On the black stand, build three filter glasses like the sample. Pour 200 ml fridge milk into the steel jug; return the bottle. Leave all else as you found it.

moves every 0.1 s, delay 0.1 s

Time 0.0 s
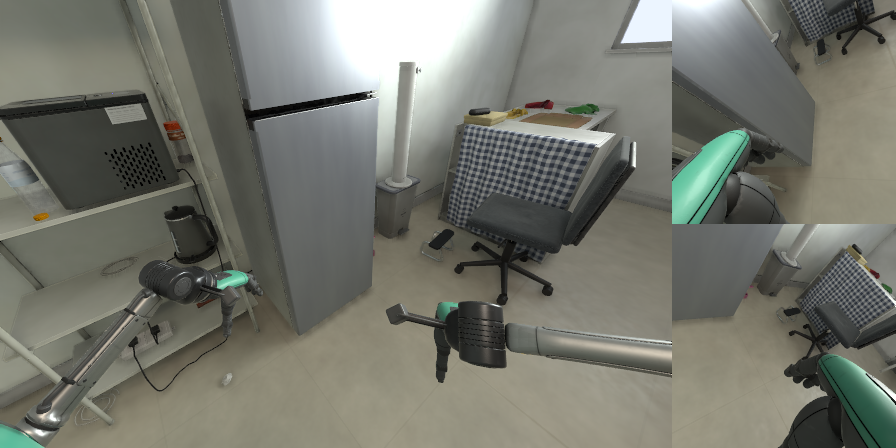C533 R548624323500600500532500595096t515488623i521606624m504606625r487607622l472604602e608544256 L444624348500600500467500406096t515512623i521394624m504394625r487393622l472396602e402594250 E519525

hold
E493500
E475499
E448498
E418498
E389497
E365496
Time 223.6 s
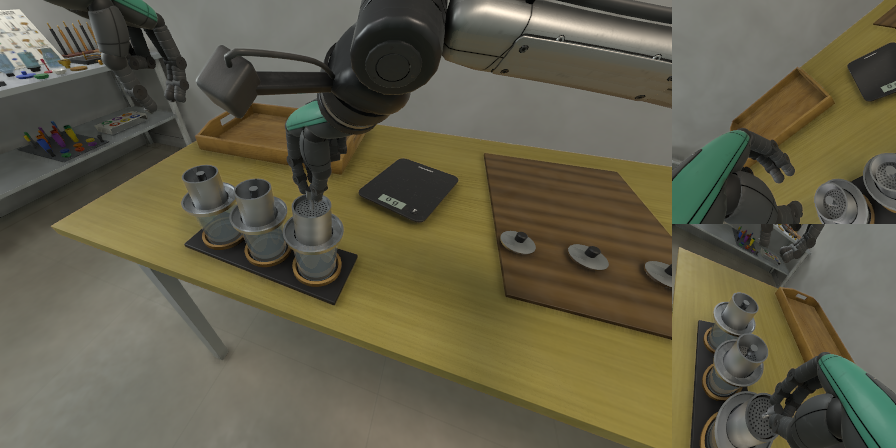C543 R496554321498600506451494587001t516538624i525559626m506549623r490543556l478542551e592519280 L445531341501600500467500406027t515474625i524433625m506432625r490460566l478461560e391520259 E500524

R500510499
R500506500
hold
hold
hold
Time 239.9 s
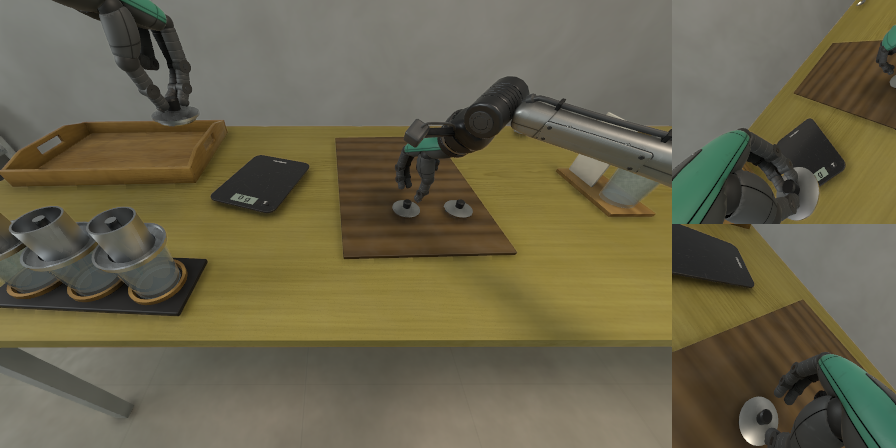C543 R542580360500600500466500594033t515523624i524571625m506571626r490540566l479539559e606535272 L448531341500600500465500406008t515466624i525441626m506443625r490457556l478458551e391520259 E500524

R501516500
R501519500 Li497509497m500503499
R500517500
R500510499
R500503499
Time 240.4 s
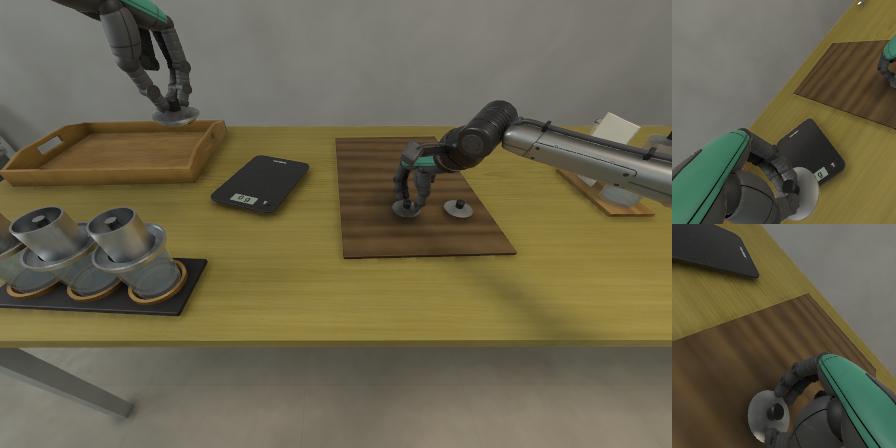C543 R542588360500600500466500594033t515523624i524571625m506571626r490540566l479539559e606537272 L448531341500600500465500406009t515466624i524441626m506443625r490457556l478458551e391520259 E500524

hold
hold
Rt500504500i500498500m500496500
Rt500506500i500496500m500494500
hold
Rt500505500i500496500m500494499
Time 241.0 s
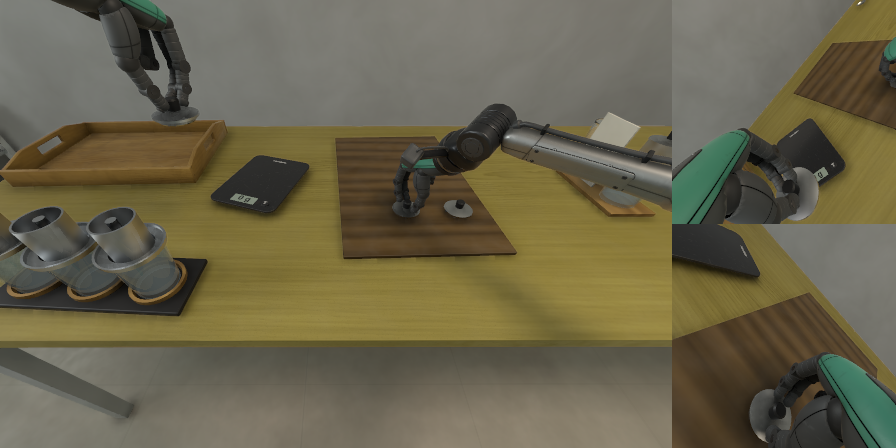C543 R542588360500600500466500594026t515527624i524568625m506567626r490540566l479539559e606538272 L448531341500600500465500406009t515466624i524441626m506443625r490457556l478458551e391520259 E500524

Rt500504500i500496500m500494499
Rt500504500i500496500m500494500
Rt500504500i500496500m500495500
Rt500504500i500496500m500496500
Rt500504500i500496500m500495500
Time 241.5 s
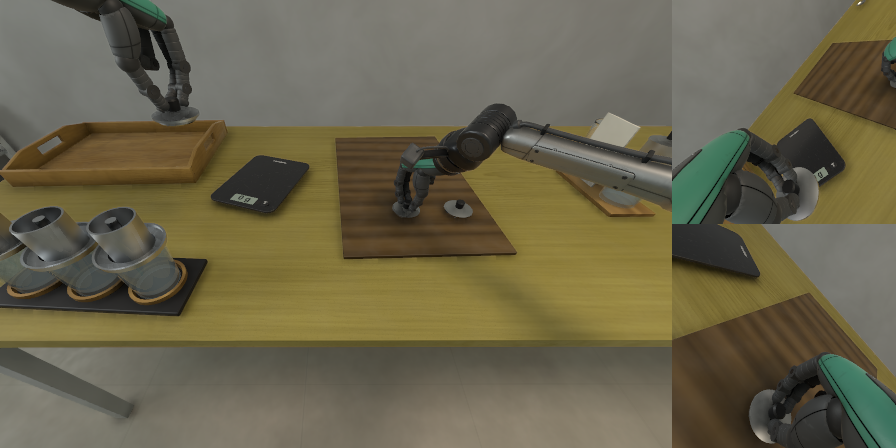C543 R542588360500600500466500594013t515533625i524562625m506558625r490540566l479539559e606538272 L448531341500600500465500406009t515466624i524441626m506443625r490457556l478458551e391520259 E500524

Rt501500500i500496500m500499500
Rt500504499i499499500
Rt501509497i499498499m500498498r500500498l500500499
Rt501513496i499497499m499496498r500500497l500500497
Rt501508497m500497498l501500497
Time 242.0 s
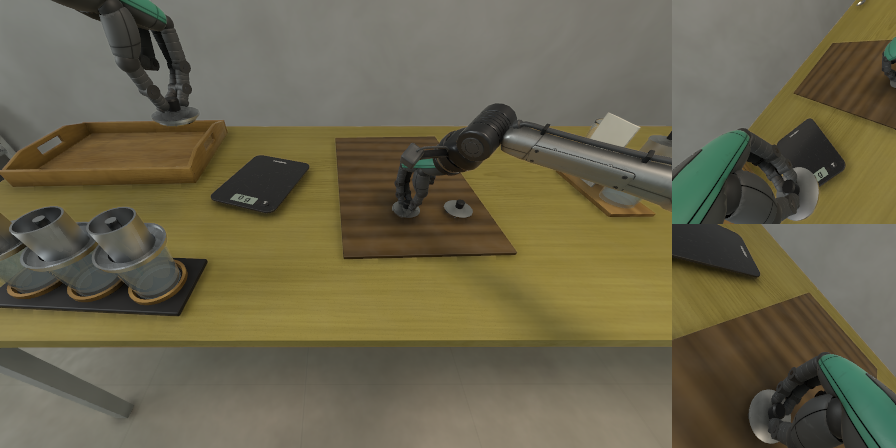C543 R542588360500600500466500594010t515534624i524561625m507557625r490540565l479539559e606538272 L448531341500600500465500406009t515466624i524441626m506443625r490457556l478458551e391520259 E500524

Rr500500497
Rt500506498i499495498r500500497l501501498
Rl500500498
Rr500500497l500500498
Rt500507498l500500498
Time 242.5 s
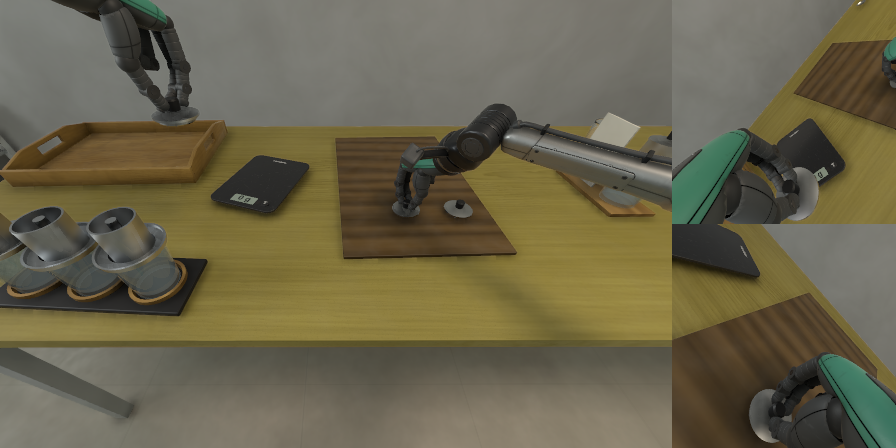C543 R542588360500600500466500594009t515535624i524561625m507556624r490540560l479539555e606538272 L448531341500600500465500406009t515466624i524441626m506443625r490457556l478458551e391520259 E500524

R500498500t501508498r500501497l500501498
R500494500l500501498
R500488500r500501498l500501498
R500480499i499494498m499497499r500501498
R501474498l500501499
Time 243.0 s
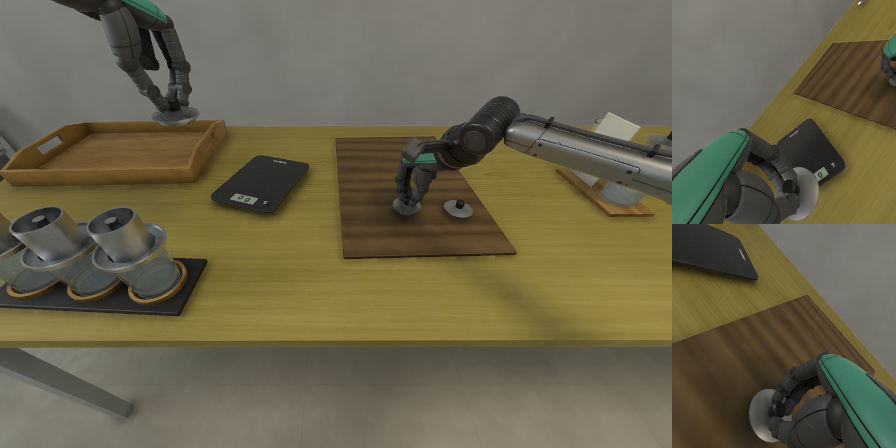C543 R542585360500600500466500594009t515535624i524562625m507557624r490541557l478541552e606537272 L448531341500600500465500406009t515466624i524441626m506443625r490457556l478458551e391520259 E500524

R507466493r500501499
R513460488
R517457485499500500500t501509497r499502499e513483487 Lt501489497
R518456483e513482486
R519456482
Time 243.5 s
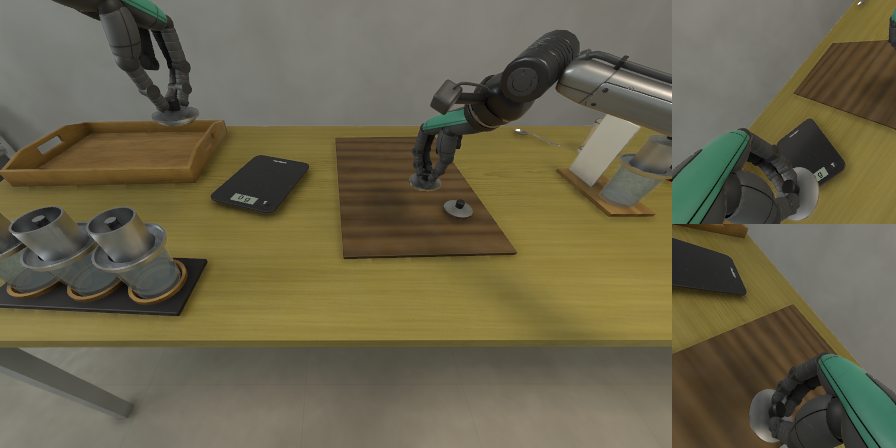C543 R549563353500600500466500594008t515535624i524561625m506556624r490543556l478542551e612529267 L448531341500600500465500406009t515466624i524441626m506443625r490457556l478458551e391520259 E500524

R519456482t500509497
R519456482
R519457482
R518458483
R516462485499501500500
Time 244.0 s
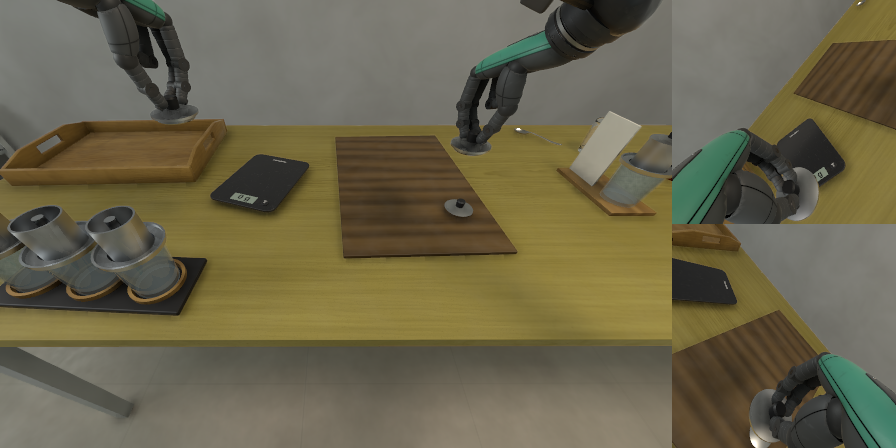C543 R559540344500600500466500594008t514536624i524561625m506556624r490543556l478542551e617523260 L448530341500600500465500406009t515466624i524441626m506443625r490457556l478458551e391520259 E500524

R512470488e503489493
R509480492
R505490496
hold
R500499500
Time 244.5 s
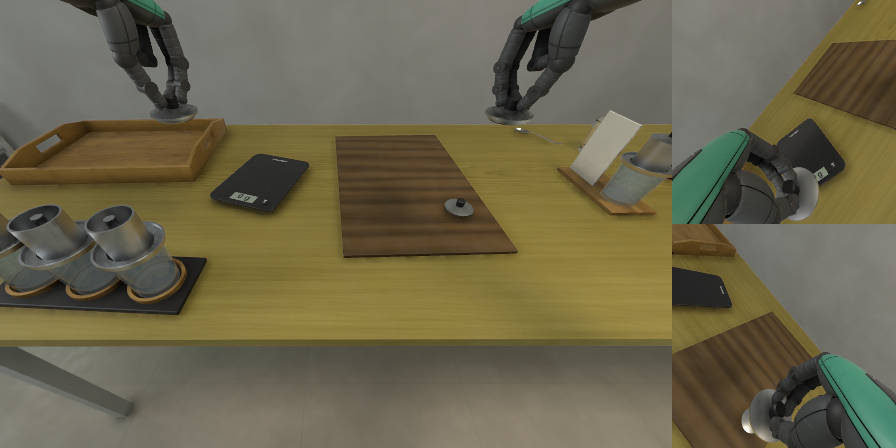C543 R563530340500600499466501594008t514536624i524561625m506556624r490543556l478542551e618519258 L448530341500600500465500406009t515466624i524441626m506443625r490457556l478458551e391520259 E500524

hold
hold
Ri498493498 B499505500
B497514500
B495525500
B494535500
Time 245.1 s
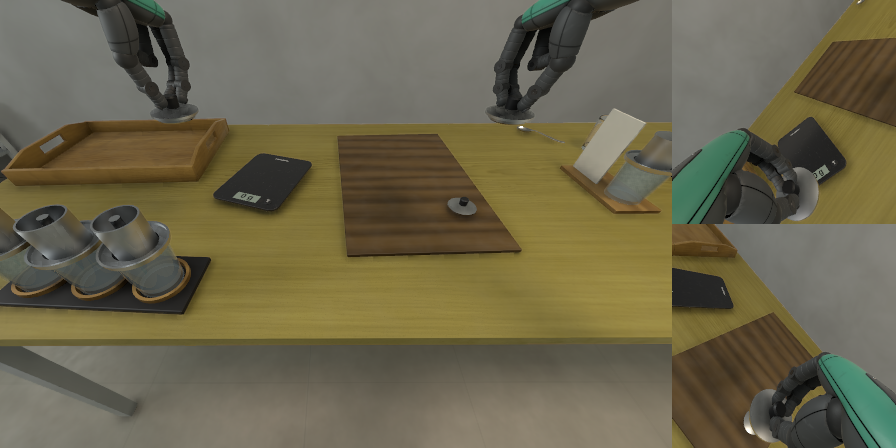C543 R563530340499600499466501594008t514536624i523562625m506556624r490543556l478542551e616519257 L448530341499600500465499406009t515466624i524441626m506443625r490457556l478458551e390520259 E500524

B493543500
B491550499
B490554499
B490557500
B489558500
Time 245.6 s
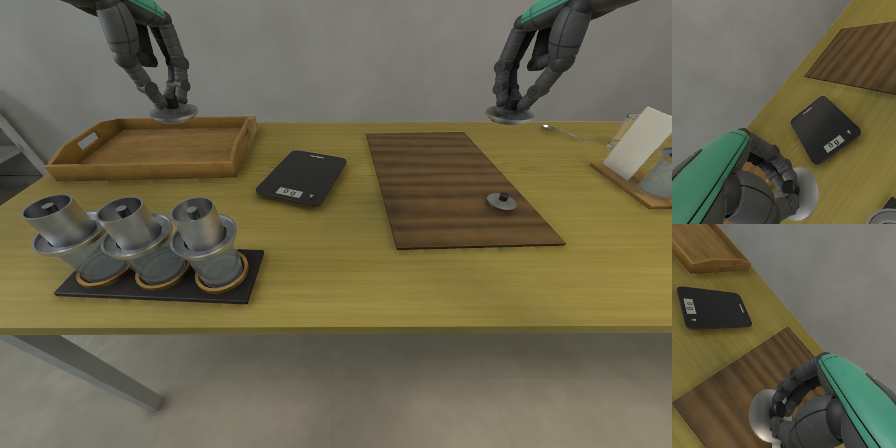C543 R563530340500600499466501594008t514536624i523562625m506556624r490543556l478542551e617519258 L448530341500600500465500406009t515466624i524441626m506443625r490457556l478458551e391520259 E500524

B489558500
B490555500
B491550500
B492544499
B493536499
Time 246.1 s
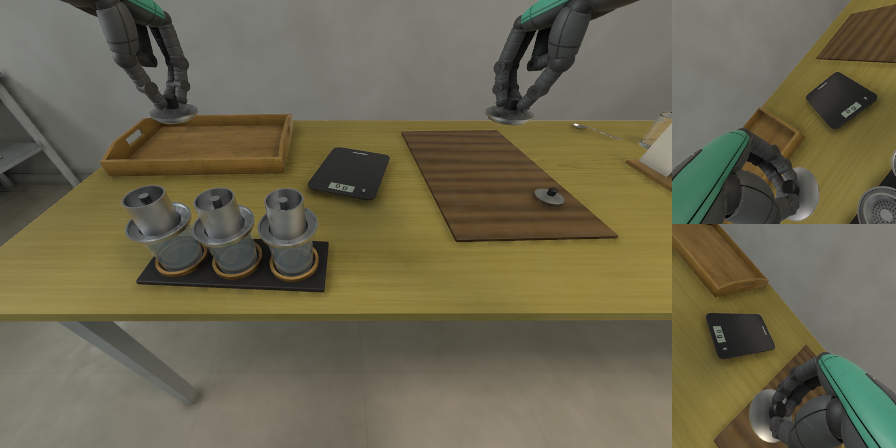C543 R563530340500600499466501594008t514536624i523562625m506556624r490543556l478542551e618519258 L448530341500600500465500406009t515466624i524441626m506443625r490457556l478458551e392520259 E500524

B495527500
B497517500
B499507500
hold
hold
